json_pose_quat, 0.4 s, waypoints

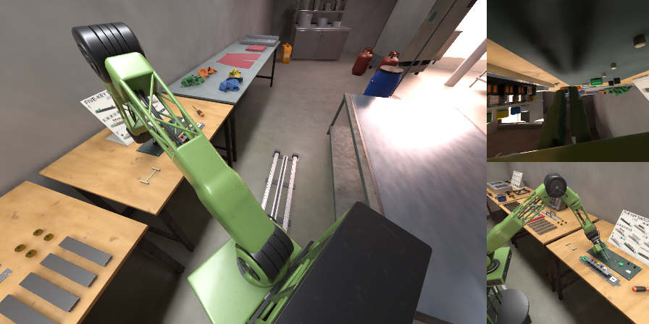R 940 -111 36, 33 -78 -53, 88 46 -13, 8. Base. Camera -2 141 676, 50 -46 -74, -68 -74 0
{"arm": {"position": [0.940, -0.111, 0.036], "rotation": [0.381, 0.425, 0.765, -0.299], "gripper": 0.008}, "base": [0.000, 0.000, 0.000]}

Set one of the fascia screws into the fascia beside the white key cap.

{"arm": {"position": [0.926, -0.148, 0.048], "rotation": [0.187, 0.494, 0.772, -0.355], "gripper": 0.000}}
